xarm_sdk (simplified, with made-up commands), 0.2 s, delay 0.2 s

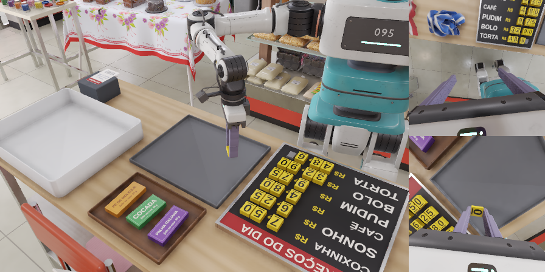R 421 -345 916, 1 0 -100, -89 -46 0, 35. L 266 158 1159, 0 0 -100, 0 -100 0, 128. Base. Camera 1171 -112 1573, -73 -31 -61, -36 93 -5
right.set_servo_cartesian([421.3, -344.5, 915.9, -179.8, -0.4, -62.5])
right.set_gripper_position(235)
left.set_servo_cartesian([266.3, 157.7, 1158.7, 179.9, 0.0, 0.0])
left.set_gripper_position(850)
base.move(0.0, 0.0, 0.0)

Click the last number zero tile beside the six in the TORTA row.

right.set_servo_cartesian([400.1, -300.7, 919.1, -180.0, 0.0, -26.0])
right.set_gripper_position(167)
